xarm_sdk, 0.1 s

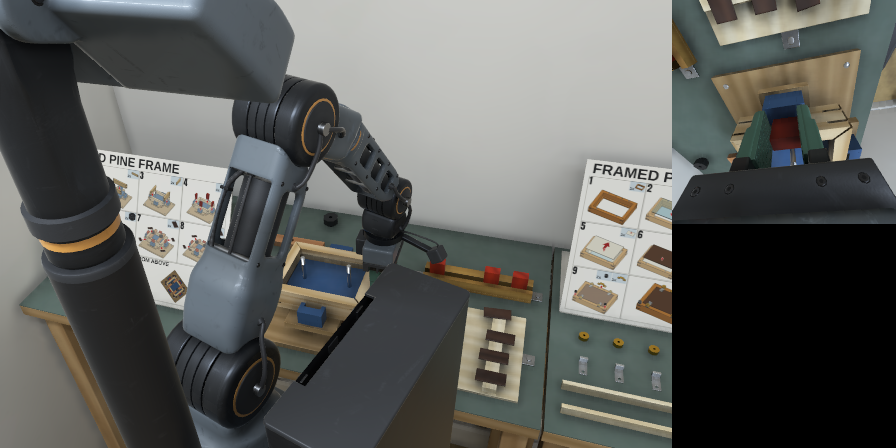R 52 -408 122, 1 0 -100, -24 97 0, 29. Base. Camera -335 312 882, 44 -65 -61, -85 -53 -4
arm.set_servo_cartesian([52.1, -407.9, 121.6, -179.8, 0.4, -165.9])
arm.set_gripper_position(262)
base.move(0.0, 0.0, 0.0)

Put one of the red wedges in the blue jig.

arm.set_servo_cartesian([53.5, -407.6, 110.2, -179.7, 0.4, -165.9])
arm.set_gripper_position(0)
